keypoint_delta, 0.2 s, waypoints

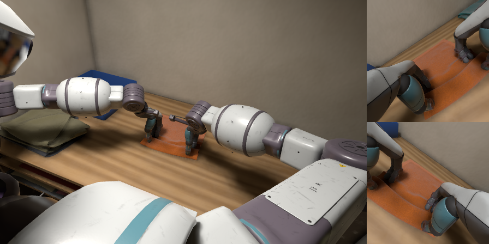R 82 655 714, -9 99 -13, 23 15 96, 34, tips 21 31 153, 30 85 155, 6 86 155. L -88 653 776, -1 99 -15, -41 -14 -90, 34, tips 21 -31 153, 30 -85 155, 5 -86 155. Base. Camera 683, 5 58 81, 100 -9 0

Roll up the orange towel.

R500500498498499495500501504t500499500i500501499m500500500 L500501500498499495501500503t500500500i500499500m500500500 B500500500
